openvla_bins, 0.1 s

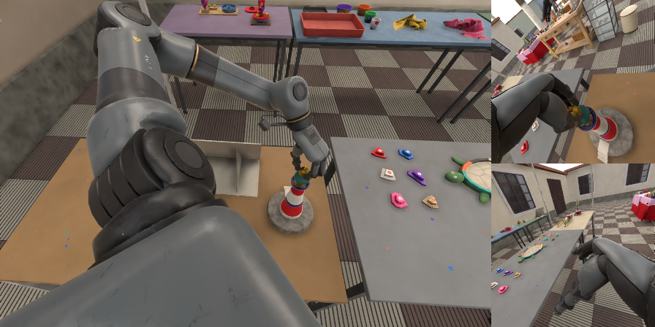R 503 375 218, 7 -17 98, 100 0 -7, 96, tips 17 -13 122, 29 106 123, 6 107 125, -18 107 121. L 165 21 629, 1 61 79, -69 -57 45, 19, tips 17 -27 124, 25 -62 125, 6 -63 125, -13 -40 66. Base. Head 56 52. Camera 776, 0 -62 -79

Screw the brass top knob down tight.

128 128 128 128 128 128 255 128 128 128 128 128 128 128 128 128 128 128 128 128 128 129 128 154 162 9 128 128 128 128 128 128 128 129 128 128 128 128 128 128 128 128 128
